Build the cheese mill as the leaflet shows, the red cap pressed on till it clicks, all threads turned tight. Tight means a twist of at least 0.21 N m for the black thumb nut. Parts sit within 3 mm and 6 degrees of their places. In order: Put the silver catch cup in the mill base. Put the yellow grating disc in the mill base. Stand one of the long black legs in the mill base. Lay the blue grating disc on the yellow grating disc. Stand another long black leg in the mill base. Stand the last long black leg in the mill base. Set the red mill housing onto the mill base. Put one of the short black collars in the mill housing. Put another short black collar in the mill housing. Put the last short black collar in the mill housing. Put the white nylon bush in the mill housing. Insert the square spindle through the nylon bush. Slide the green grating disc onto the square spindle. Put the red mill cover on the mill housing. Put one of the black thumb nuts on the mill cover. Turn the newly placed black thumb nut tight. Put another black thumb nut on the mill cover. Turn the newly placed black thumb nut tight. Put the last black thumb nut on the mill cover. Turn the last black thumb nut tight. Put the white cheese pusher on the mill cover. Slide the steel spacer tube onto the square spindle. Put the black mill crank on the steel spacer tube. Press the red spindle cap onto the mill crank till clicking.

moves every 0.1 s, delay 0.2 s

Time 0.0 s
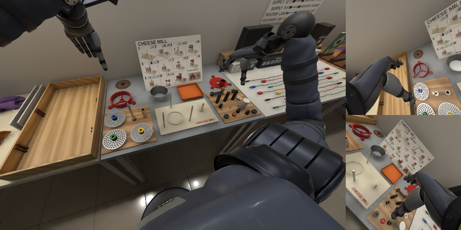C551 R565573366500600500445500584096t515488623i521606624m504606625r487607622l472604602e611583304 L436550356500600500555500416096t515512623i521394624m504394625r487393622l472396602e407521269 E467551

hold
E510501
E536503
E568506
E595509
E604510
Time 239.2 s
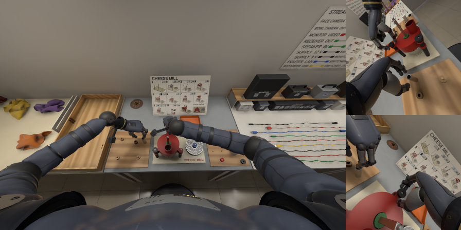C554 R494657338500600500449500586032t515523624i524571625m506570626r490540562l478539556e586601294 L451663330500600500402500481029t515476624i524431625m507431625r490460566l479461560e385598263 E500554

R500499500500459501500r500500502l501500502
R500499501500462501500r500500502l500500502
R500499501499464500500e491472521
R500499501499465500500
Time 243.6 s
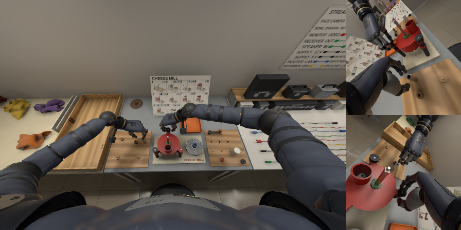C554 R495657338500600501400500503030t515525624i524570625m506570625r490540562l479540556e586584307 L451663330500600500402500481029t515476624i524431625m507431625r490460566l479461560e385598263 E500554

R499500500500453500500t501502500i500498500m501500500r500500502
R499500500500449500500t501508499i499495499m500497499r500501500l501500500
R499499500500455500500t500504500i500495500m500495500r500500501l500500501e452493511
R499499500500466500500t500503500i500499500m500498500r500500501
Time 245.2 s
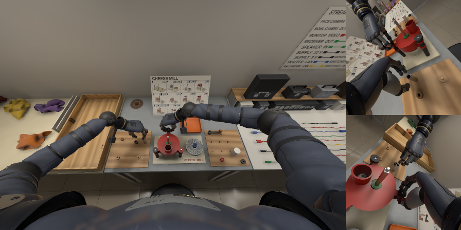C554 R495657338499600500403499526021t516530624i524565625m506566625r490541558l478541553e590587303 L451663330500600500402500481029t515476624i524431625m507431625r490460566l479461560e386598263 E500554

R501501500500541500500
R501500501500547499500
R501500501500554499500r499501499e469535481
R501501501500556500500
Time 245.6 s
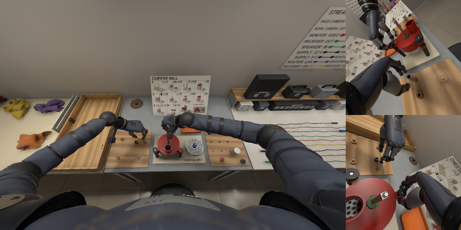C554 R495657338499600500434499576021t516530624i524566625m506566625r490542557l478542551e586602294 L451663330500600500402500481029t515476624i524431625m507431625r490460566l479461560e386598263 E500554

R501500501500553500500t500510497i499495499m500495498r500501499
R501500501500543499500t500503500i500499500m500499500r501500500e459517492
R501500500500531499500t499500500i500501500m500501500
R502500500500516499500m500501500r500499501
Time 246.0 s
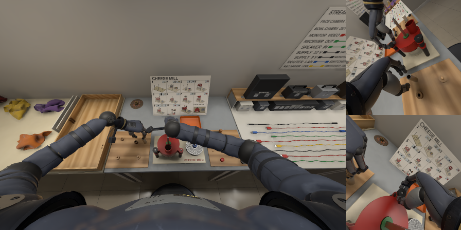C554 R495657338498600500508500600022t517529624i524566625m506566625r490542556l478542551e569613288 L451663330500600500402500481029t515476624i524431625m507431625r490460566l479461560e386598264 E500554

Rt500501499
hold
hold
R500500500500488500500t499500500i500502500m500503500
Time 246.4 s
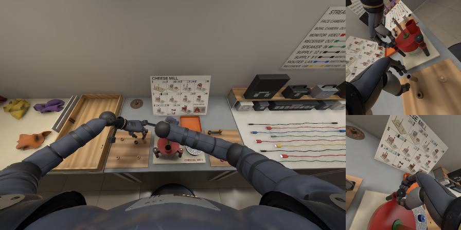C554 R495657338499600500528500596025t517527624i524567625m506567625r490542557l478542551e565614287 L451663330500600500402500481029t515476624i524431625m507431625r490460566l479461560e386598263 E500554

R499500500500475500500i500503500
R500500500500461500500t499499500m500502500e538484509
R501500500500450500500i500499500
R501500500500445501500e545469516
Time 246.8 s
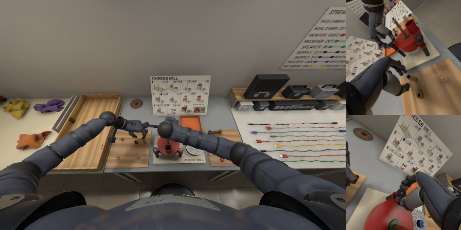C554 R494657338500600500504500600028t517526624i524570625m506569625r490541557l478542551e574611289 L451663330500600500402500481029t515476624i524431625m507431625r490460566l479461560e386598263 E500554

R500500499500444501500t500499500r500500501l500500501
R500500499500449501500r500500502
R500500499500455501500t499498500
R500499500500459501500t499498500l500499501
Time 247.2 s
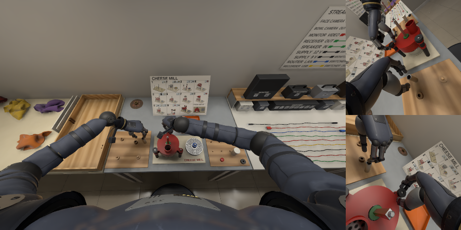C554 R494657338501600501431500572028t517526624i524568625m506570625r490541557l478542552e588597297 L451663330500600500402500481029t515476624i524431625m507431625r490460566l479461560e385598263 E500554

R501499501499463501500
R501499501499466501500
R500499501500466501500
R499499500500463500500t500501500
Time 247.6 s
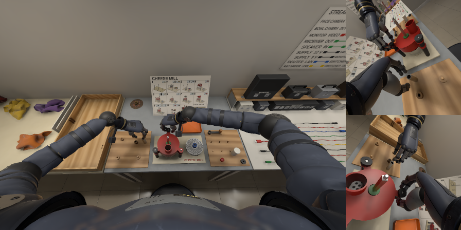C554 R495657338501600500402500522030t516524624i524569625m506570625r490541559l478541553e588585305 L451663330500600500402500481029t515476624i524431625m507431625r490460566l479461560e386598263 E500554

R499499500500460500500
R499499500500456501500t499500500i500501500r500499507l501498507
R500500500500451500500t499505500i499498500m500498500r500499506l501498506
R500500500500451500500t500510498i499496499m500495499r500500502l501500502
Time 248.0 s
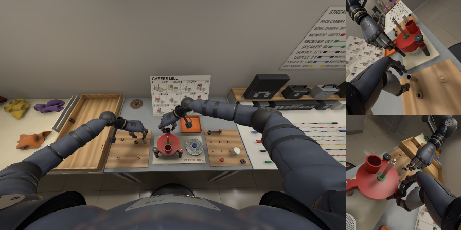C554 R495657338500600500406500465029t516525624i524569625m506570625r490541559l478541553e577585309 L451663330500600500402500481029t515476624i524431625m507431625r490460566l479461560e386598263 E500554

R499499500500460500500t501515496i499492498m500493498r500500497l501501497e456492509
R499499500500477500500t501514496i499492499m500493498l501501497
R500499499501501499500t499514496r500500497l500500498
R500499499501524499500m500494498r500500497l500500498
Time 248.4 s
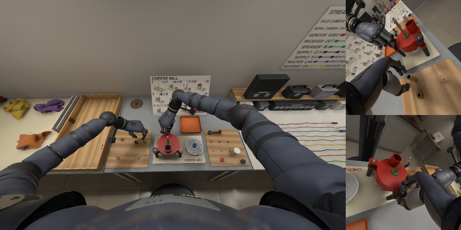C554 R495657338499600500445499417022t517529624i523566624m506567624r490541562l479540556e560584312 L451663330500600500402500481029t515476624i524431625m507431625r490460566l479461560e386598263 E500554

R500500500501542500500t499515496i499493498m500493498l500500498e545505492
R500500500500550501500t501516496r500501497l500501498
R500500501500547501500l500501498
R500500501500543500500e533493493
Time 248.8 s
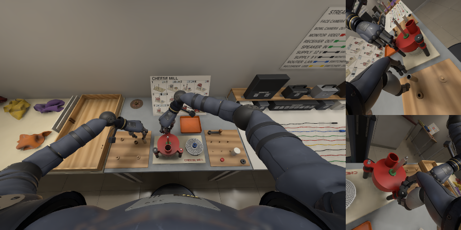C554 R494657338500600500416500446021t515529624i523565625m506567625r490540559l479540554e576585309 L451663330500600500402500481029t515476624i524431625m507431625r490460566l479461560e385598264 E500554

R500500501500540500500m499491497r499501498l500501498
R500500501500538500500e519505489
R500500501500536501500t501513496m500492497r499501499e514520482
R501500501500537501500i499494499m500493498r500501500
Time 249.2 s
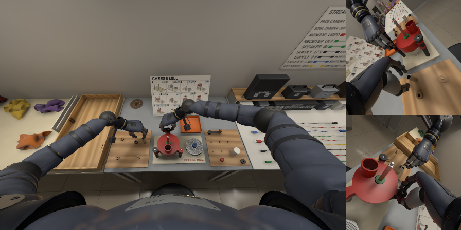C554 R495657338500600500400500507021t515530624i523565625m506567625r490542556l478541551e588585306 L451663330500600500402500481029t515476624i524431625m507431625r490460566l479461560e386598264 E500554

R501500501500539500500t501512497r500501500
R501500501500540500500
R501501501500545500500t501510497i499494498
R501501502500551499500t501510497i500495498m500494498
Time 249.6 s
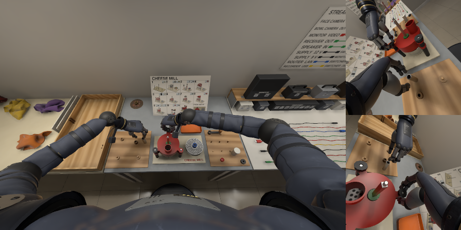C554 R494657337499600500419499559021t516530624i523565625m506567625r490543556l478542551e589596297 L451663330500600500402500481029t515476624i524431625m507431625r490460566l479461560e386598263 E500554

R501500502500555499500t500509498e463533483
R502500501500555500500t500508498i499496499m500495498
R502500501501547499500t500504499i499498500m500498499
R502500501500536499500t500501500i499501500m500501500
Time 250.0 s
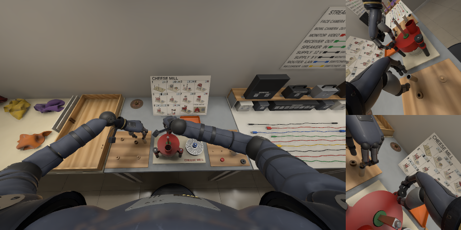C554 R494657338498600500483500599022t516529624i524565625m507566625r490543556l478542551e575611289 L451663330500600500402500481029t515476624i524431625m507431625r490460566l479461560e386598264 E500554

R502500500500513499500t500499500i500502500m500502500
R501500500500488499500t500498500i500504500m500504501e511494505
R501500500500467499500m500504500
R501500500500453500500m500502500e544479512
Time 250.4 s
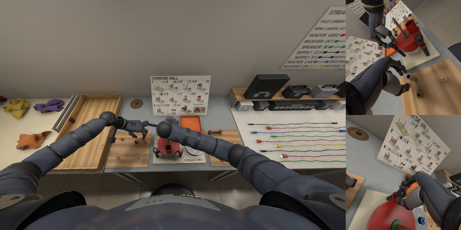C554 R495657338499600500519500598025t516527625i524567625m507568625r490543556l478542551e569613287 L451663330500600500402500481029t515476624i524431625m507431625r490460566l479461560e386598264 E500554

R500500499500445500500t500499499
R500500499500443500500e540465519
R500500499500448501500t499499500
R500500499500454501500t499499500
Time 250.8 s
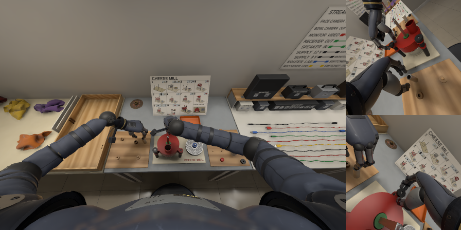C554 R494657338501600500452500587029t517525624i524569625m507570625r490543556l478542551e585602294 L451663330500600500402500481029t515476624i524431625m507431625r490460566l479461560e385598263 E500554

R500500499499457501500r500499502l500499501
R500499500499461501500l500499502
R501498501500464502500
R500499501500465501500r500500501
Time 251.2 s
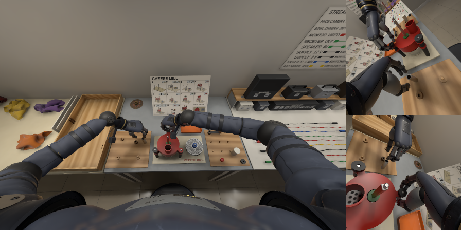C554 R495657338501600500407501538031t516524624i524570625m507570625r490542557l478541551e589588303 L451663330500600500402500481029t515476624i524431625m507431625r490460566l479461560e386598263 E500554

R500499501500463501500r500500502l501500502
R499499500500460501500
R499499499500457501500t499502501m500497500r500498508l501498507
R499500499500452500500t499503500i500498500m500498500r500498506l501498505
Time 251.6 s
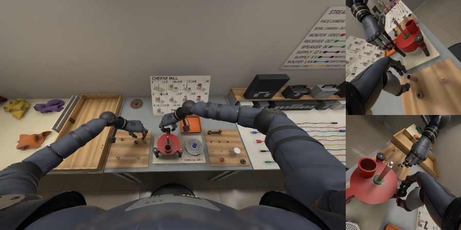C554 R495657338500600501401500484031t516524624i524570625m507570625r490542559l478541553e582585307 L451663330500600500402500481029t515476624i524431625m507431625r490460566l479461560e386598263 E500554

R499500500500450500500t500508499i499495499m500495499r500499502l500499502
R500500500500458500500t501514496i499491498m499493497r500500497l501500497e454492511
R500499500500472499500t501516496i499491498m499492497
R500499500501496499500r500500497l501501497
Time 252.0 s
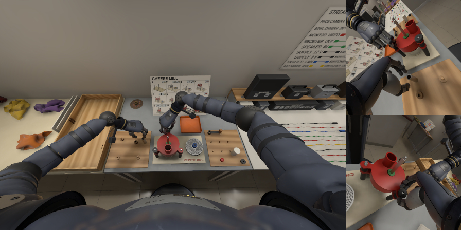C554 R495657338499600500440499420024t516528624i523566625m506567625r490540563l479539557e563585311 L451663330500600500402500481029t515476624i524431625m507431625r490460566l479461560e386598263 E500554

R500499500501520500500r500500497l500501498
R501500500501540500500l500500498
R501500500500549500500t499512497i499495499m500495499r500501497l500500498e550503489
R500499500500548500500t500509497i499497499m500496499l500501498
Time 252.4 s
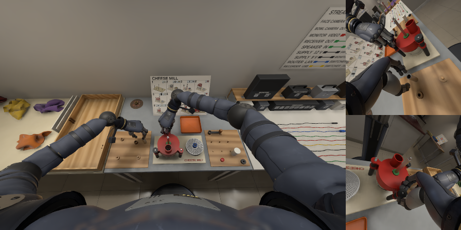C554 R495657338499600500430500428022t516529624i524565625m506566624r490540560l479540554e570586310 L451663330500600500402500481029t515476624i524431625m507431625r490460566l479461560e386598263 E500554

R500500501500544500500t501510497i499495499m500494498r500501498
R500500502500541501500t502512496i499494498m500492497r500501498l500501499
R501500501500538501500t501511497i499495499m500494498l500501499e521502490
R501500501500536500500t500509498m500495499r499501499e515514485
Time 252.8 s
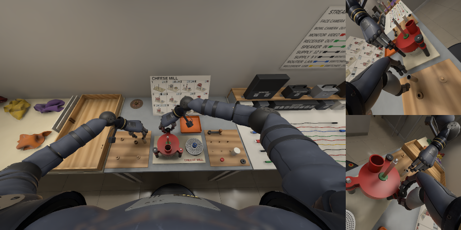C554 R495657338500600500400500490022t515529624i523565625m506567625r490541558l479541552e586584307 L451663330500600500402500481029t515476624i524431625m507431625r490460566l479461560e386598264 E500554

R501500501500537500500r499501499l500501499
R501500501500539500500t500508498i499496499
R501500501500541500500r500501499
R501500502500545500500
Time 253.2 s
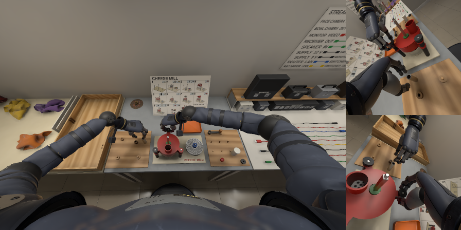C554 R495657337499600500410500544022t515529624i523566625m506567625r490542556l478542551e590593300 L451663330500600500402500481029t515476624i524431625m507431625r490460566l479461560e386598263 E500554

R501500502501551500500
R501500502501555499500
R502500501500556499500e455529485
R502500501500549499500t500504499i500498499m500498499
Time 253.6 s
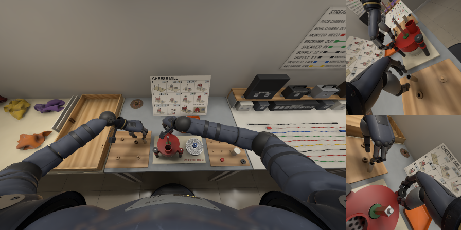C554 R494657337499600500461500592022t516529624i523566625m506567625r490543556l478542551e580608290 L451663330500600500402500481029t515476624i524431625m507431625r490460566l479461560e386598264 E500554

R502500501500537499500t500501500i500501500m500501500
R502499500500523499500t501500500
Rt501501500
hold
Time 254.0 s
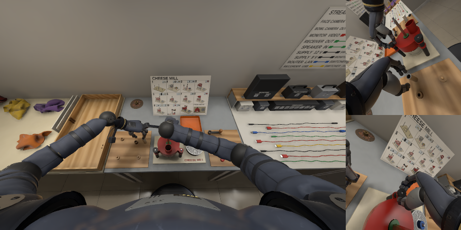C554 R495657338499600500524500597025t515527624i524567625m506567625r490543556l478542551e565615286 L451663330500600500402500481029t515476624i524431625m507431625r490460566l479461560e386598263 E500554

hold
R499500500500500500500i500499500
Rt500503499
Rt500500499i500502500m500503500
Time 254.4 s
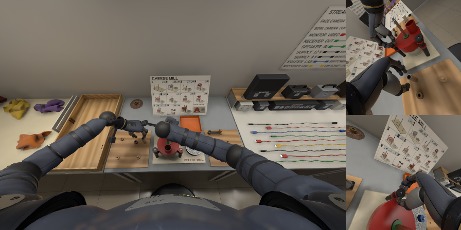C554 R495657338499600500528500596026t516526624i524568625m506567625r490543556l478542551e564615286 L451663330500600500402500481029t515476624i524431625m507431625r490460566l479461560e386598263 E500554

R499500500
R498500500500497500500
R498500500500487500500
R500500500500475500500t500499500e527491507
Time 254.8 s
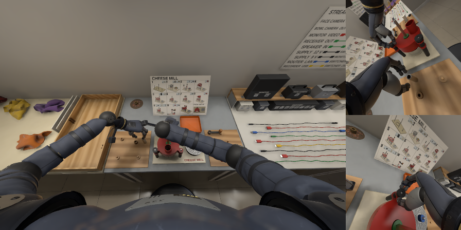C554 R494657338499600500528500596028t515526624i524569625m506570625r490543556l478542551e564615286 L451663330500600500402500481029t515476624i524431625m507431625r490460566l479461560e386598263 E500554

R501500500500460500500t500498501r500499504l500499503
R501500500500449500500e546476513
R502500499500445500500r500499503
R502500499500446501500r500500502l500500502
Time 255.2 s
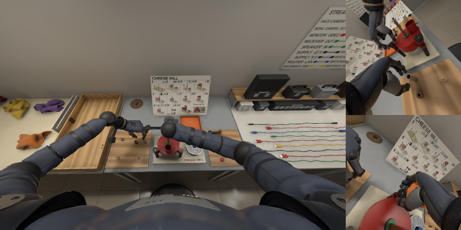C554 R494657338500600500482500598030t515525624i524569625m506570625r490542557l478541552e579608290 L451663330500600500402500481029t515476624i524431625m507431625r490460566l479461560e386598263 E500554

R500500500500451501500t499499500r500500502e525463522
R500500501500456501500
R501500501500460501500
R501499501500463501500t500499500r500500502l500500501
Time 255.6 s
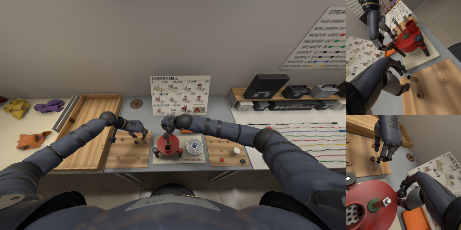C554 R494657337501600501419500558030t515524624i524569625m506570625r490542561l478541555e589593299 L451663330500600500402500481029t515476624i524431625m507431625r490460566l479461560e385598263 E500554

R501499502500465500500i500501500l500500502
R501499501500465500500r500500502l501498503
R499499500499462500500r500500502l501498503
R499500500499459500500r500500502
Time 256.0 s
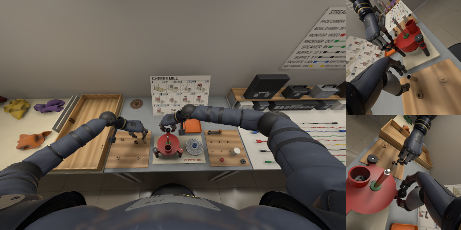C554 R494657338500600501400500507031t515523624i524570625m506570625r490542563l478541556e586585306 L451663330500600500402500481029t515476624i524431625m507431625r490460566l479461560e385598263 E500554

R499500500500455501500
R499500500500450500500r500499501l501500501
R499499500500452500500r500499501
R500500500500462500500
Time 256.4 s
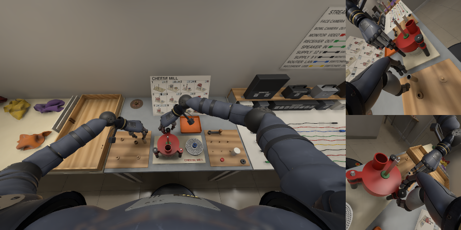C554 R494657338499600501416500446032t515523624i523570625m506570625r490541565l478539559e570586310 L451663330500600500402500481029t515476624i524431625m507431625r490460566l479461560e386598263 E500554

R500499500500476499500
R501500500501489499500r500500501
hold
hold
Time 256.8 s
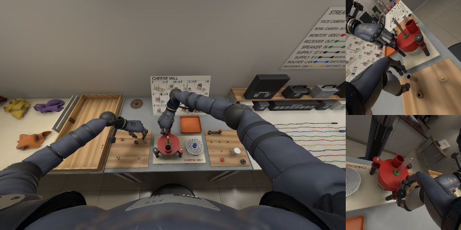C554 R494657338499600500451499413032t515523624i524570625m506570625r490540565l479539559e558584312 L451663330500600500402500481029t515476624i524431625m507431625r490460566l479461560e386598263 E500554

hold
R501500500t500508500i500492500m500492500
R502500500t500503500i500499500m500499500
Rt501511498i499495499m500495499r500500498l500500499
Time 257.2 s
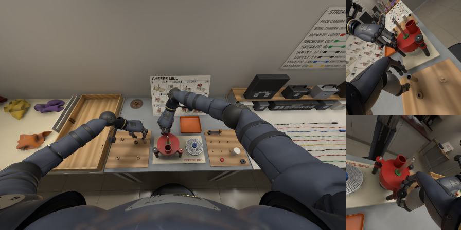C554 R494657338499600500452500412031t515524624i524570625m506570625r490540566l479539559e558584312 L451663330500600500402500481029t515476624i524431625m507431625r490460566l479461560e385598263 E500554

Rt502519494i499493497m500492496r500500497l500500497
Rt502524492i499489497m500488496
R501500500500501500500i499489497m500488495r500500497
R501499500500508500500i499489497m499487495r500500497l501501498e510498501
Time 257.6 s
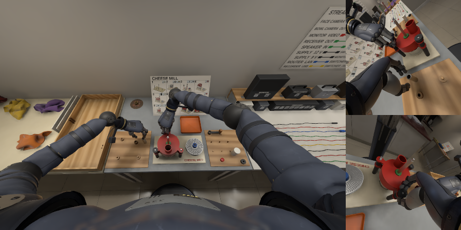C554 R495657338499600501452500412022t515529624i523566625m506567625r490540564l479539558e559584312 L451663330500600500402500481029t515476624i524431625m507431625r490460566l479461560e386598263 E500554

R501499499500517500500t503519494i498490498m499489496l501501498
R501499500500528500500t503516495i499492498m499490497r500500497l501501498
R501500500500536500500t504519494i498492498l500500498
R501500500500539501500t504521493i498490497m500488496r500501497l500500498e540503491
